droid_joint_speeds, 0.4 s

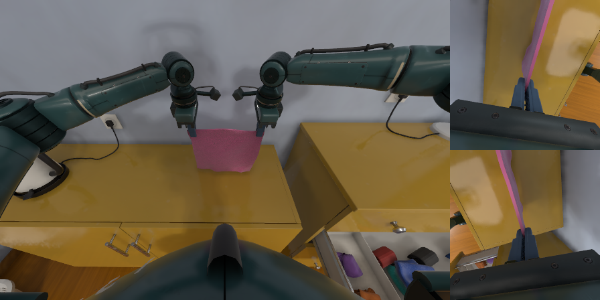R joints 110 28 -109 90 100 -76 -31, 531 -118 491, 18 1 -98, 98 0 18, 3. L joints 90 28 -81 88 82 -95 -30, 530 108 490, 16 -1 -99, -99 -1 -16, 4. Torso joints 428. Base. Head 0 43. Camera 112 0 798, 73 0 -68, 0 -100 0

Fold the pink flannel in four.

[0.01, 0.13, -0.05, 0.42, -0.20, 0.10, 0.32, 1.00, -0.09, 0.15, -0.03, 0.45, -0.12, 0.05, 0.29, 0.94, 0.000, 0.000, 0.000, 0.000, 0.00, 0.00]
